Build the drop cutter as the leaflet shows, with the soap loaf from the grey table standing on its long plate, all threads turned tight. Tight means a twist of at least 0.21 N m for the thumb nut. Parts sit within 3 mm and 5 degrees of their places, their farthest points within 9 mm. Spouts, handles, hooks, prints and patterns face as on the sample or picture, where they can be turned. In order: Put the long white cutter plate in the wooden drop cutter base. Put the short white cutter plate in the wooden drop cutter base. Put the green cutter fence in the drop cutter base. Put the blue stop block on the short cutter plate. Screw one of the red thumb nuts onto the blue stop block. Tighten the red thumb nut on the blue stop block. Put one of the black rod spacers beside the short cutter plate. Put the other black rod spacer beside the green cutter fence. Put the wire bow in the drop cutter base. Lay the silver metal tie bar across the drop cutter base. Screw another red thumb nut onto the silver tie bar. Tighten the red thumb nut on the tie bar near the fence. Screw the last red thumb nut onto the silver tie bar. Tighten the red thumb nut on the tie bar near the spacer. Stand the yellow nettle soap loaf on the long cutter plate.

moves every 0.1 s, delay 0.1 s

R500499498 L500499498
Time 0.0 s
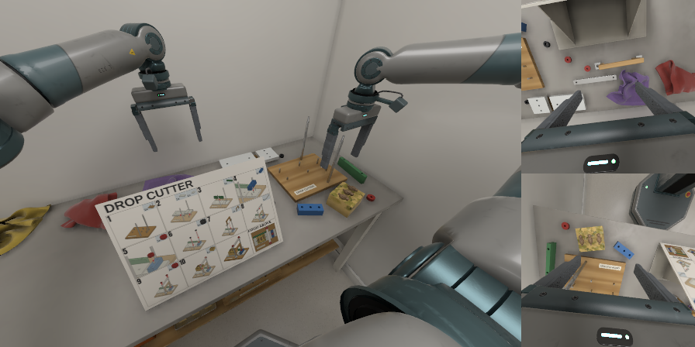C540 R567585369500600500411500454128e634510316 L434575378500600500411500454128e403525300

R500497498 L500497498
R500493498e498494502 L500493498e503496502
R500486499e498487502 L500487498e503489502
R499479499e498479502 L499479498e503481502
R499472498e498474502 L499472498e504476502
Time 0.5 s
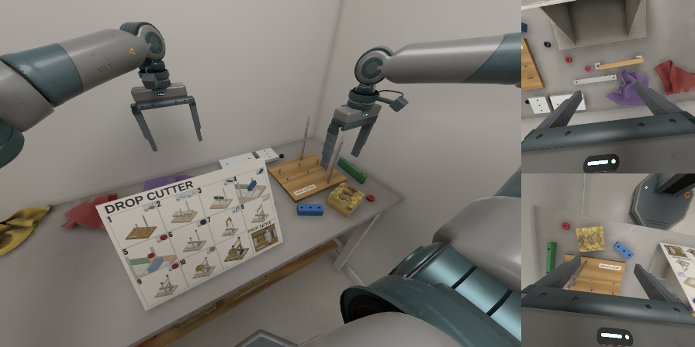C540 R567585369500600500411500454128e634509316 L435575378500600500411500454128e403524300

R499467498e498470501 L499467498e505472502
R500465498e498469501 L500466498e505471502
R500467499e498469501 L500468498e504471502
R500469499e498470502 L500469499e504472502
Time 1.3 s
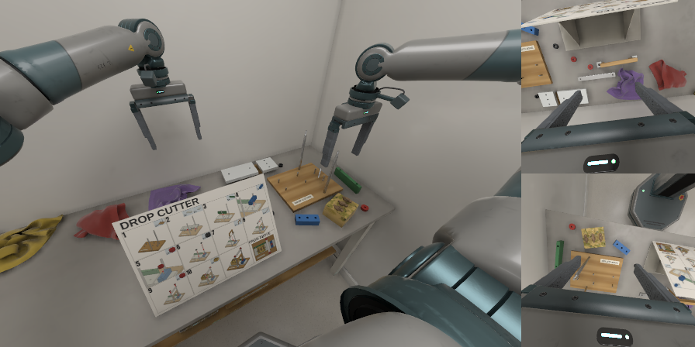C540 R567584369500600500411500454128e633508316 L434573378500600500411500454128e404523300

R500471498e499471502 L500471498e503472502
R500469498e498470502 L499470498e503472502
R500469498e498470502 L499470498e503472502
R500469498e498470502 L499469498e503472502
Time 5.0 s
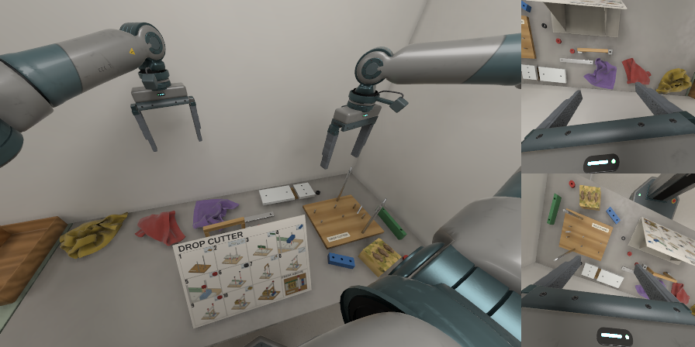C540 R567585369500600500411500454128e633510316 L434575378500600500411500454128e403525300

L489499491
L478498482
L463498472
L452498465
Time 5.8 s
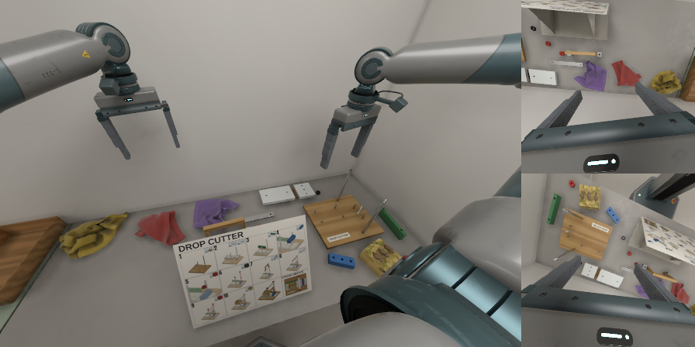C540 R567585369500600500411500454128e634510316 L417575366500600500411500454128e384525289

L477499482
hold
hold
L498499497
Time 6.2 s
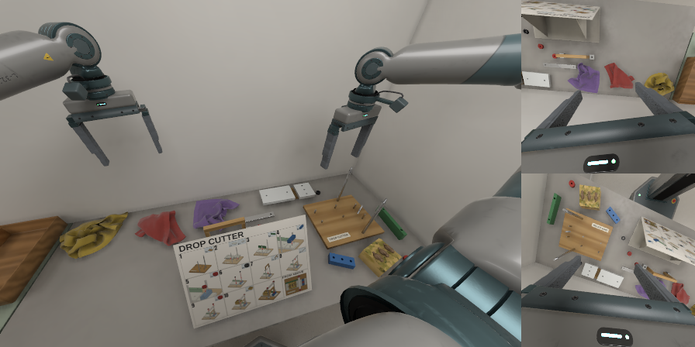C540 R568585369500600500411500454128e634510316 L408575360500600500411500454128e376526282

hold
hold
hold
hold
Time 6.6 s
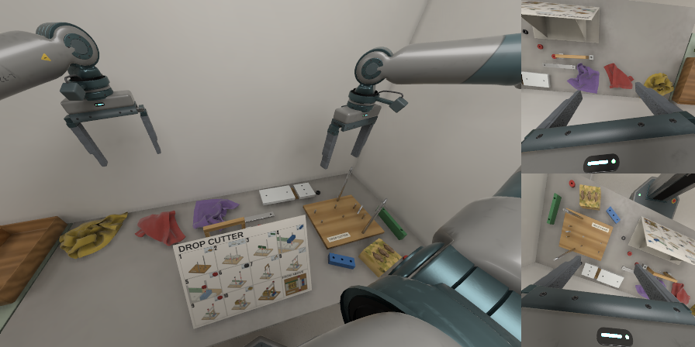C540 R567585369500600500411500454128e634510316 L407575359500600500411500454128e376526282

hold
L500498497
hold
hold
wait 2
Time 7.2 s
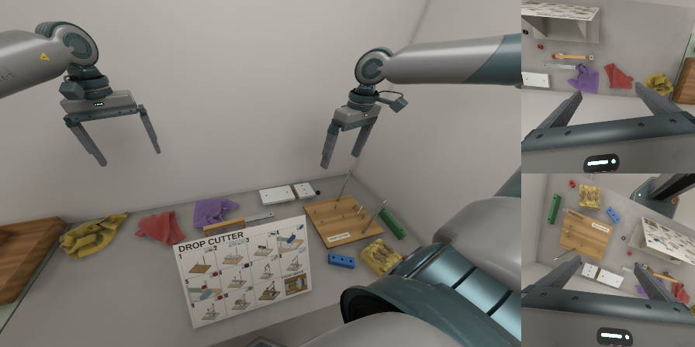C540 R567585369500600500411500454128e634510316 L407575359500600500411500454128e376526282

hold
R501499498
R503501499500502500500
R506502499500503500500
R509505500501505501500
R512507500501507501500
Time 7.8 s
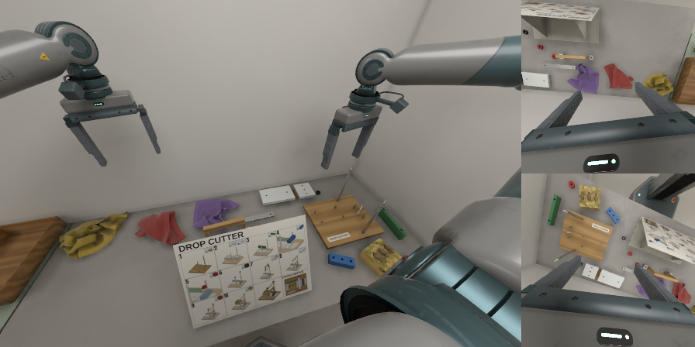C540 R569586369500600500410500455128e635511316 L407575359500600500411500454128e376526282

R515510501501509501500e509511495
R518513501501511501500e509512494
R520516501500512501500
R521519501500513501500
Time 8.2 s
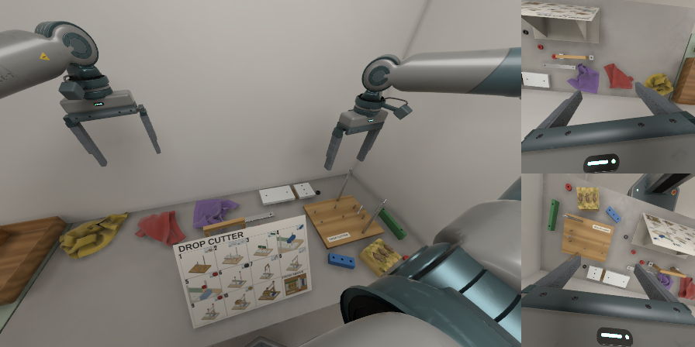C540 R573590370498600501407499464128e638515314 L407575359500600500411500454128e376526282

R521522501500514501500
R521525501500515501500e513527496
R519529500500515501500e514532496
R517533499499515502500e513536498
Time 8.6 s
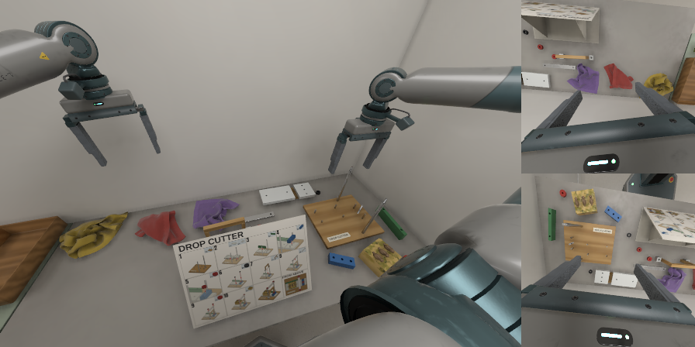C540 R580598371497600501402497481128e643524311 L407575359500600500411500454128e376526282

R514536499499515502500e511538500
R510538499498515502500e509540503
R505539500498514501500e507542506
R500541500498513501500e504544509
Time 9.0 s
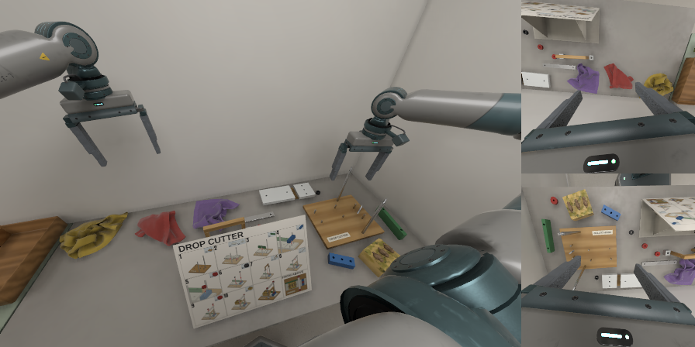C540 R584608372494600500400494495128e646532310 L407575359500600500411500454128e375526282

R495541500498512500500e501544512 L499499498
R491541501498512500500e498543515
R487539502499511500500e496542517
R484538503499510499500e493540519
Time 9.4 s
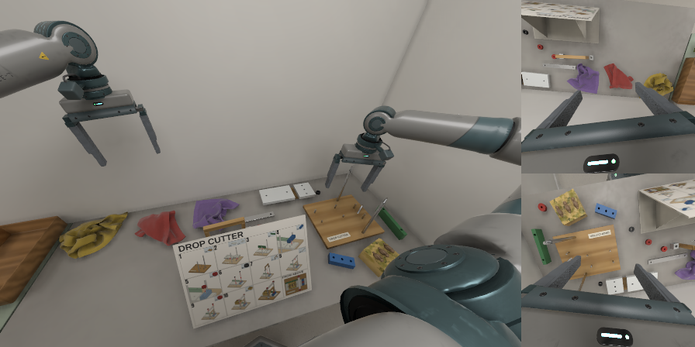C540 R582623372493600498401494511128e647546313 L407575359500600500411500454128e375526281

R480535503500508499500
R478533504500507498500
R476530505500506498500e485530524 Le502501502
R476527506501505498500e483526525
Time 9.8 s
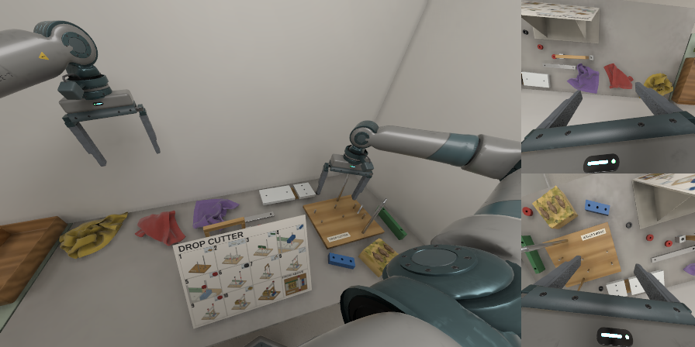C540 R577633374494600498402495518128e645555318 L407575359500600500411500454128e375526281

R475524507501504497500e483519526
R474522507502504497500
R476517507502503496500
R479514507503503496500e481512523
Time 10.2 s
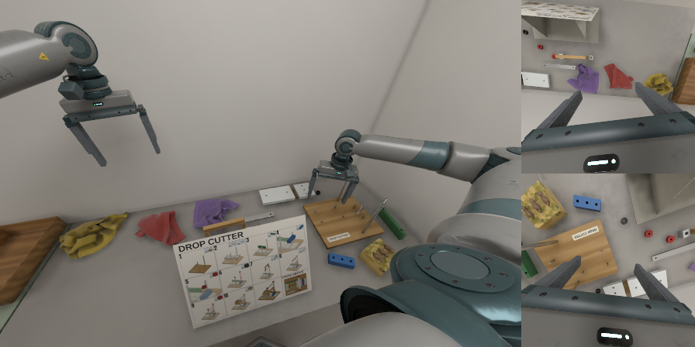C540 R569641376498600499403498523128e639563326 L407575359500600500411500454128e375526281

R481511507503502496500e483508521
R483509507503502497500e483503520
R485506506503501497500
R487504505503501498500
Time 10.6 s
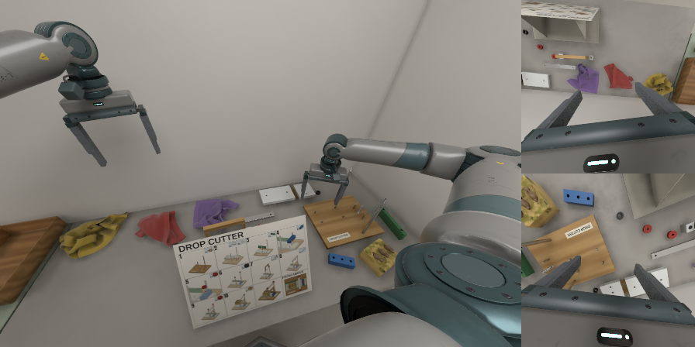C540 R564645378501600502403501525128e635564331 L407575359500600500411500454128e376526281

R490503504503501498500
R492502503502500498500e490500511
R494501502
R496500501501500499500
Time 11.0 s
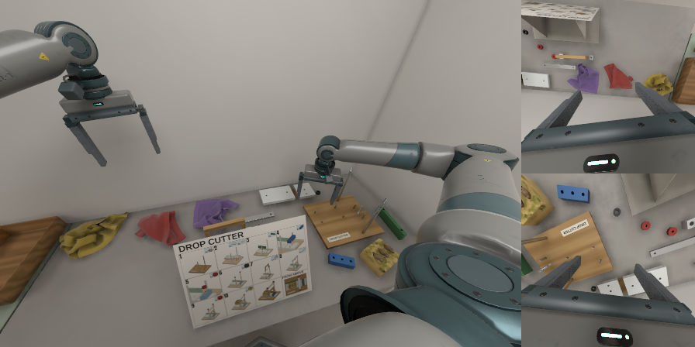C540 R561646380504600504403502526128e631565335 L407575359500600500411500454128e376526281

hold
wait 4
R500498498
R499497497
hold
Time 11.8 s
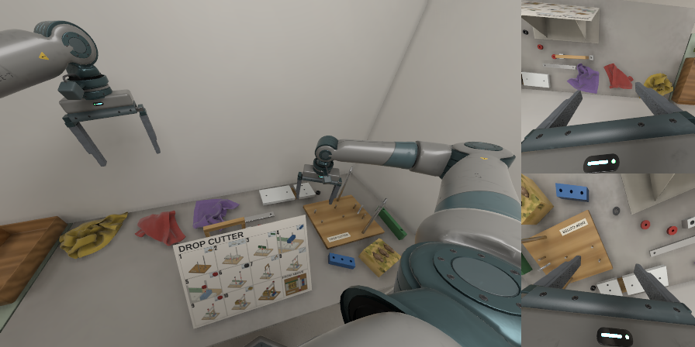C540 R560646380504600505403503526128e631564335 L407575359500600500411500454128e376526281

hold
hold
R496499503500504500500
R492500508500508500500
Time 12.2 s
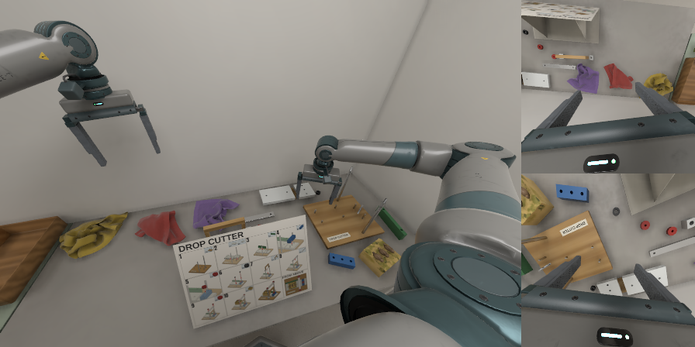C540 R560646380504600505403503526128e631564335 L407575359500600500411500454128e376526281

R484504517500514501500
R477509524499519501500
R472514531499523501500
R469517534499524501500
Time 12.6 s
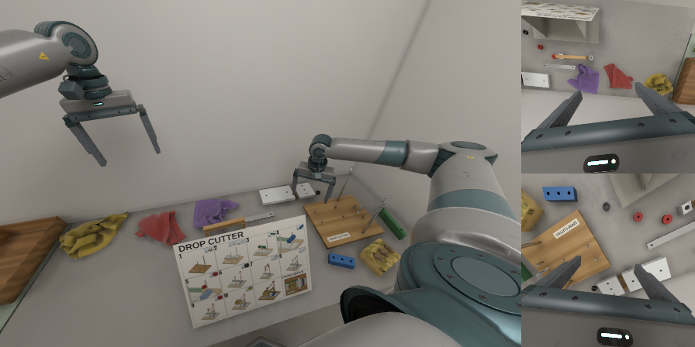C540 R554648387504600503410502543128e624567342 L407575359500600500411500454128e376526281

R467519536500525501500
R467520536500525501500
R466520536500525501500
R467520537501525501500
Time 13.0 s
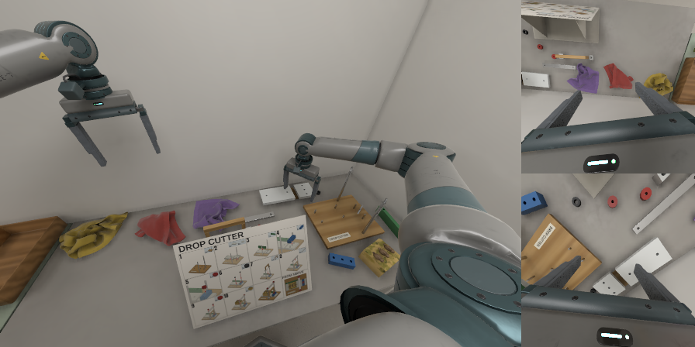C540 R545655398503600500425502566128e612573350 L407575359500600500411500454128e376526281

R467519536501525502500e455515523
R468519535501525502500
R469517534501525502500
R471516532501525501500
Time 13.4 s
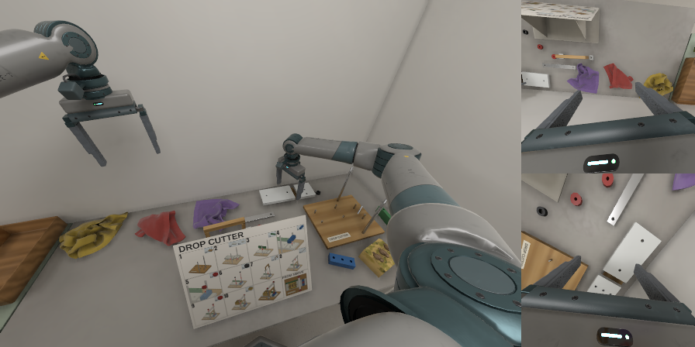C540 R536660409502600500442501582128e602577355 L408575358500600500411500454128e376526281

R474513529501525501500
R476511525501524501500
R482507519501521501500
R487504513501516501500
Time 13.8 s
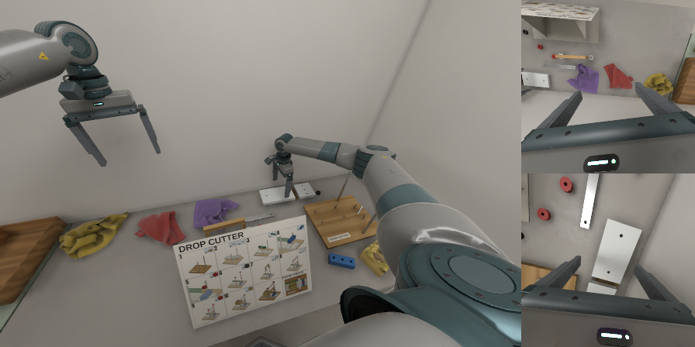C540 R528665418501600499466501594128e589581360 L408575358500600500411500454128e376526281

R493501507501510501500
hold
R499499500501502500500
hold
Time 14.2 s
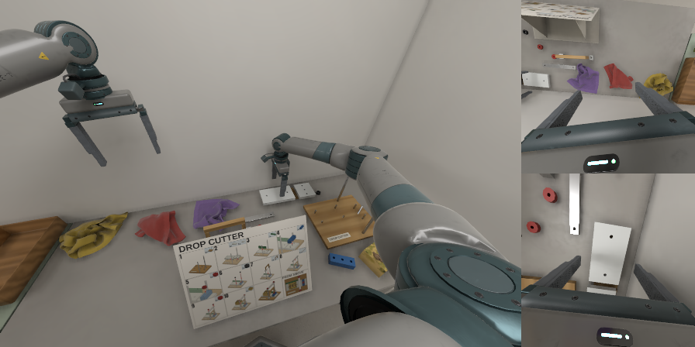C540 R525666421500600500477500597128e585582361 L408575358500600500411500454128e376526281

hold
hold
R499511498
R499523498500501500500
R499534498
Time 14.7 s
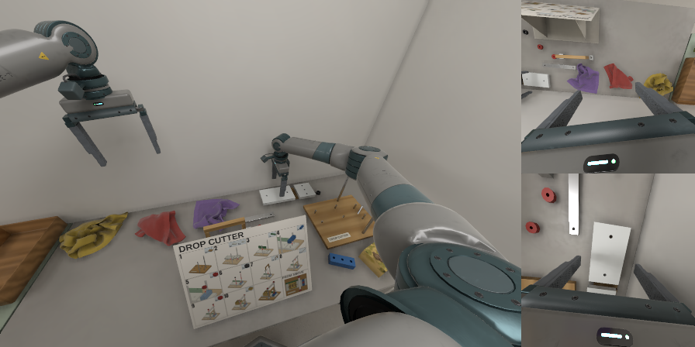C540 R525667421500600500477500597128e585583361 L408575358500600500411500454128e376526281

R499537498e485516500
R499536498
R499531498
R500521499
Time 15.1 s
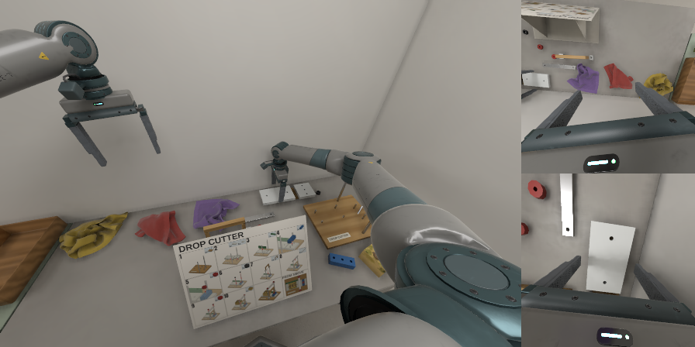C540 R525678421500600500478500598128e582587360 L408575358500600500411500454128e376526281

hold
hold
hold
hold
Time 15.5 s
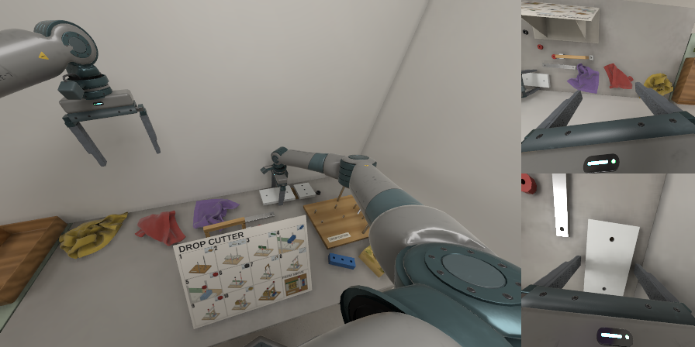C540 R525683421500600500478500598128e580590360 L408575358500600500411500454128e376526281

R499498498500500500460
R499498498500500500460
R499498498500500500476
hold
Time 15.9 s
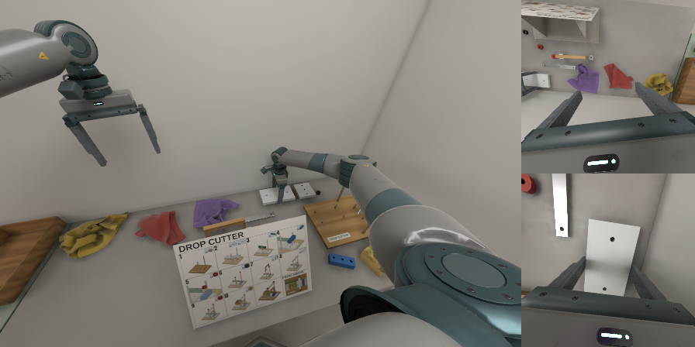C540 R525683421500600500478500598099e580590360 L408575358500600500411500454128e376526281

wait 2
R500489498
R502480498
R509472494
R518470487
R533470478500499500500 L500499497
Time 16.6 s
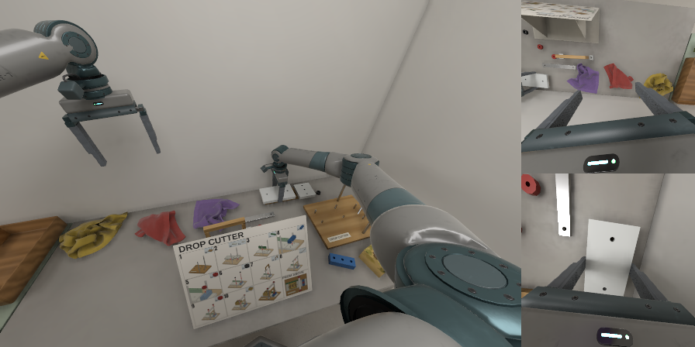C540 R526680420500600500478500598100e582588360 L408575358500600500411500454128e376526281

R545471471
R554472465
R558474462e561479475
R559477461499499500500e559477472
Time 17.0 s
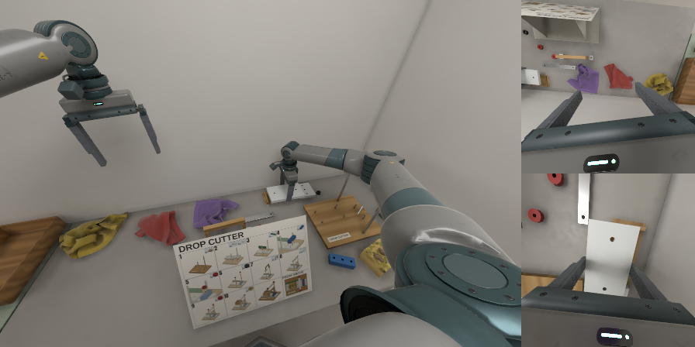C540 R537671413500600501477499597100e598583355 L408575358500600500411500454128e376526281

R560481461
R560489461499498500500
R561496460
R561502460
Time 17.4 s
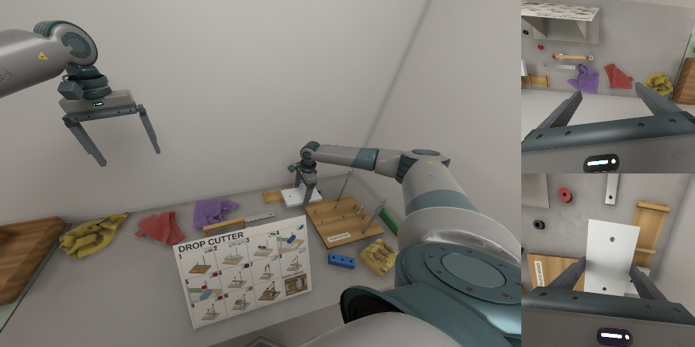C540 R558666400500600500476500597100e621575343 L407575358500600500411500454128e375526281

R561507460500499500500
R561509460
R560511461500499500500
R552513466
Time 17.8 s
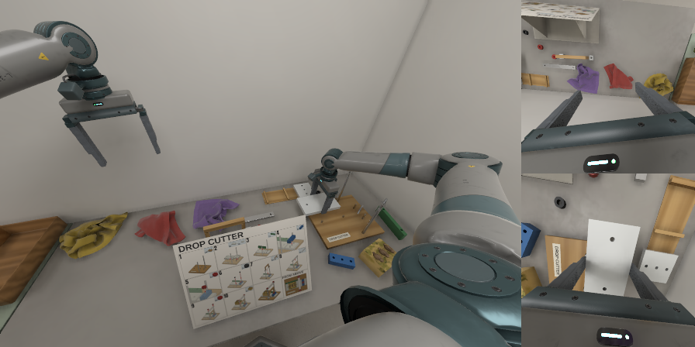C540 R577668389499600500475499597100e635569330 L407575358500600500411500454128e375526281

R542515472
R527517482
R515518489
R506514495
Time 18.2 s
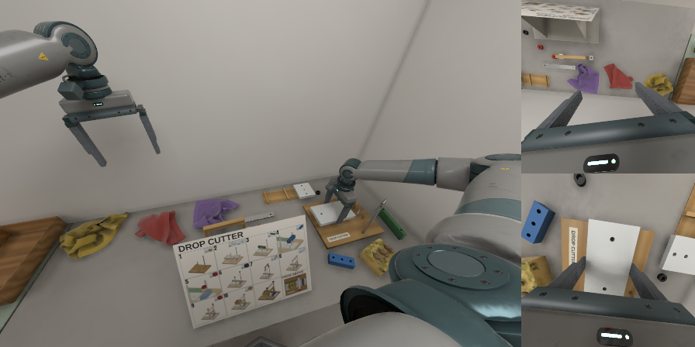C540 R589673381499600500474500597100e640565324 L407575359500600500411500454128e375526281

hold
hold
hold
hold
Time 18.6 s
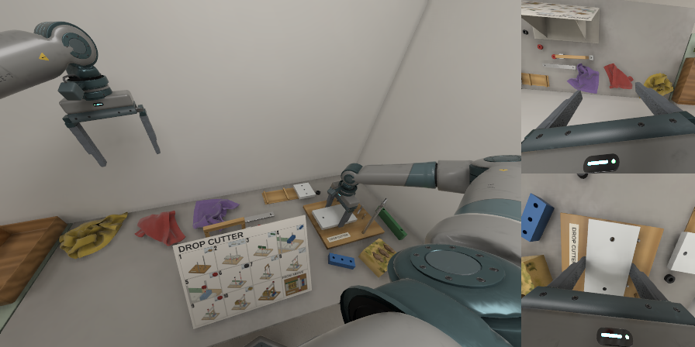C540 R591677380499600500474500597100e640566324 L407575359500600500411500454128e375526281

hold
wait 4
R500499498500499500500
R500500498
R500502498
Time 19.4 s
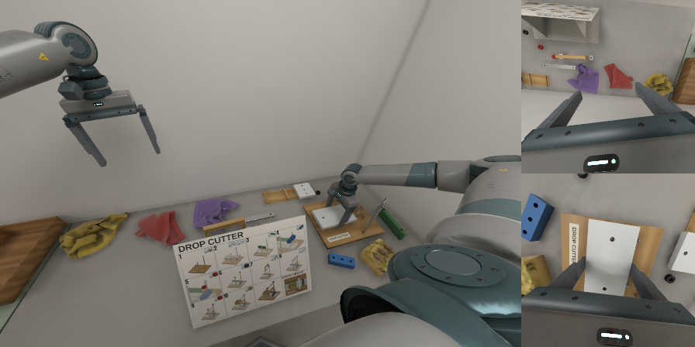C540 R591677380499600500474500597100e640566324 L407575359500600500411500454128e375526281

R500504499
R500504499
R500505499
R499504498
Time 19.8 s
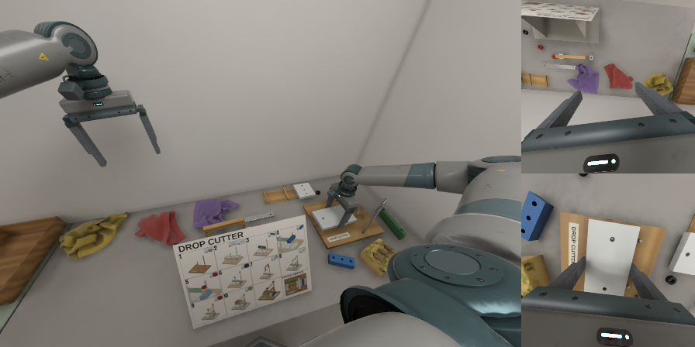C540 R591679380499600500473500596100e639567325 L407575359500600500411500454128e375526281

R499504498
R499505498
R500506499
R500507499
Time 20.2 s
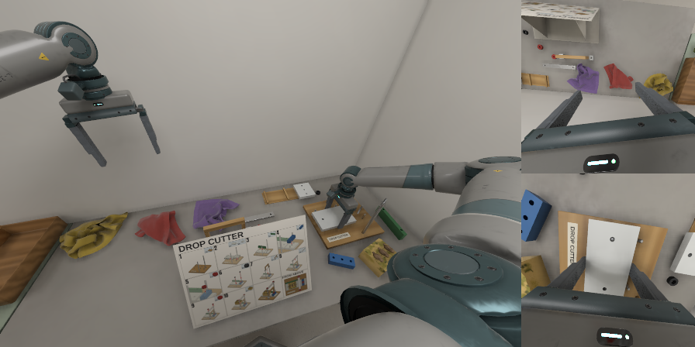C540 R591680380500600500474500596100e639568325 L407575359500600500411500454128e375526281

R499507499
R499508498
R499507498
hold
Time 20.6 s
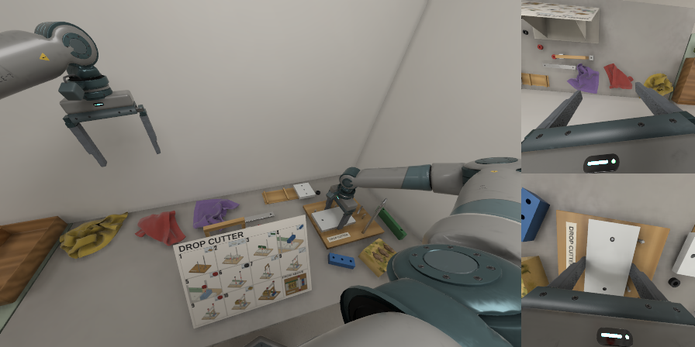C540 R591682380500600500474500596100e639569326 L407575359500600500411500454128e376526282

hold
hold
hold
R499501499
R499499499500500500512
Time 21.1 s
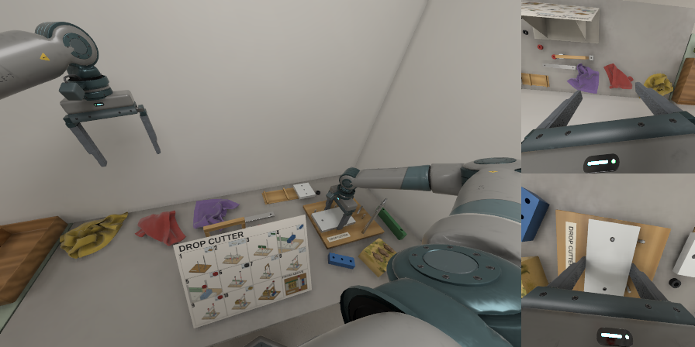C540 R591682381500600500473500596100e638569326 L407575359500600500411500454128e376526282

hold
hold
R500497498
hold
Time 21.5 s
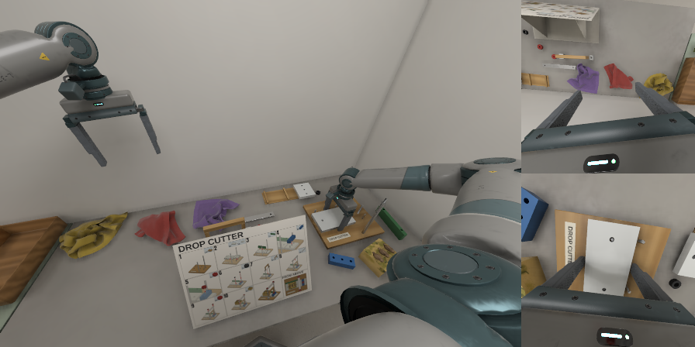C540 R591682380500600500473500596112e638569326 L407575359500600500411500454128e375526281

hold
hold
hold
R499489499
R499480500
